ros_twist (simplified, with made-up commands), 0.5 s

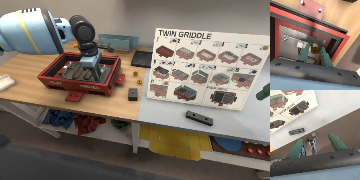R 426 -346 195, 0 0 -100, -25 -97 0, 80. L 550 257 78, 0 1 -100, -99 -12 0, 33. Base. Head 10 50. Camera 197 13 436, 63 11 -77, 17 -98 0

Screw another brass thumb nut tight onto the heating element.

right_twist: {linear: {x: 0.000, y: 0.000, z: 0.000}, angular: {x: 0.00, y: 0.00, z: 0.00}}
right_gripper: {position: 0.080}
left_twist: {linear: {x: -0.001, y: 0.000, z: 0.000}, angular: {x: 0.00, y: 0.00, z: -1.54}}
left_gripper: {position: 0.020}
cmd_vel: {linear: {x: 0.000, y: 0.000}, angular: {z: 0.000}}
head: {pan: 0.00, tilt: 0.00}
